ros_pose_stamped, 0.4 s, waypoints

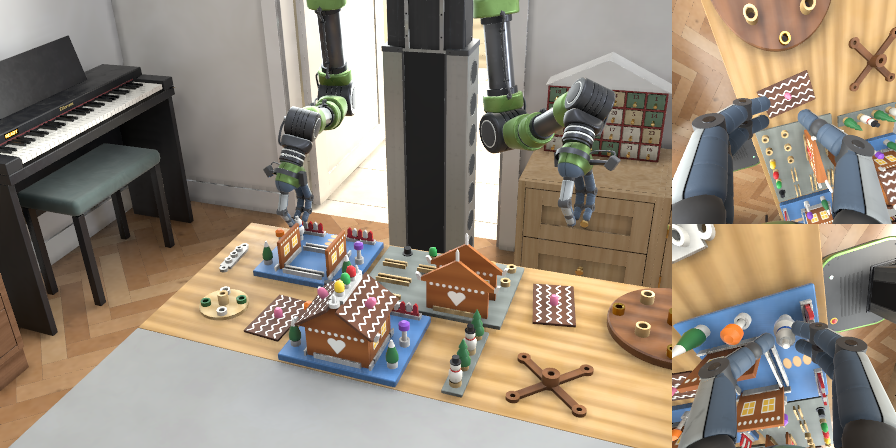R 415 -180 76, 0 3 -100, -98 18 1, 20, tips 0 -19 145, 12 16 146, -12 20 147. L 449 489 204, 17 12 -98, 95 -29 12, 30, tips 0 24 145, 12 -23 146, -12 -24 147. Base. Camera 1863 635 951, -79 -39 -48, -41 91 -7
right_pose: {position: {x: 0.4148, y: -0.1797, z: 0.0762}, orientation: {x: -0.641, y: 0.768, z: 0.012, w: 0.009}}
right_gripper: {position: 0.0201}
right_thumb: {thumb_x: 0.0000, thumb_y: -0.0192, thumb_z: 0.1449}
right_index: {index_x: 0.0115, index_y: 0.0165, index_z: 0.1464}
right_middle: {middle_x: -0.0115, middle_y: 0.0196, middle_z: 0.1468}
left_pose: {position: {x: 0.4489, y: 0.4890, z: 0.2043}, orientation: {x: -0.796, y: -0.596, z: -0.104, w: 0.000}}
left_gripper: {position: 0.0303}
left_thumb: {thumb_x: 0.0000, thumb_y: 0.0240, thumb_z: 0.1450}
left_index: {index_x: 0.0115, index_y: -0.0230, index_z: 0.1463}
left_middle: {middle_x: -0.0115, middle_y: -0.0237, middle_z: 0.1468}
base: {forward: 0.0000, left: 0.0000, turn_left: 0.000}

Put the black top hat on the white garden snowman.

right_pose: {position: {x: 0.4102, y: -0.1214, z: 0.1146}, orientation: {x: -0.641, y: 0.768, z: 0.012, w: 0.009}}
right_gripper: {position: 0.0267}
right_thumb: {thumb_x: 0.0000, thumb_y: -0.0223, thumb_z: 0.1449}
right_index: {index_x: 0.0115, index_y: 0.0220, index_z: 0.1464}
right_middle: {middle_x: -0.0115, middle_y: 0.0215, middle_z: 0.1468}
left_pose: {position: {x: 0.4487, y: 0.4890, z: 0.2044}, orientation: {x: -0.796, y: -0.596, z: -0.104, w: 0.000}}
left_gripper: {position: 0.0304}
left_thumb: {thumb_x: 0.0000, thumb_y: 0.0241, thumb_z: 0.1450}
left_index: {index_x: 0.0115, index_y: -0.0224, index_z: 0.1462}
